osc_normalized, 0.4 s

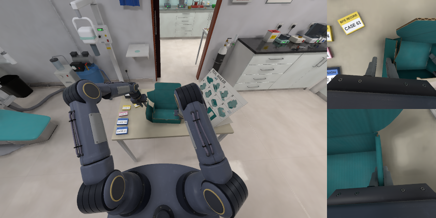R 598 -141 24, 52 -3 -85, -5 -100 0, 9. L 616 158 119, 16 -22 -96, -5 -97 22, 23. Base. Head 0 52. Camera 48 1 790, 62 0 -78, 0 -100 0

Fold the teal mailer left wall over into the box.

[0.001, 0.001, 0.002, 0.000, 0.000, 0.000, 1.00, -0.017, -0.234, 0.041, 0.308, -0.025, 0.004, -0.09, 0.000, 0.000, 0.000, 0.000, 0.000]
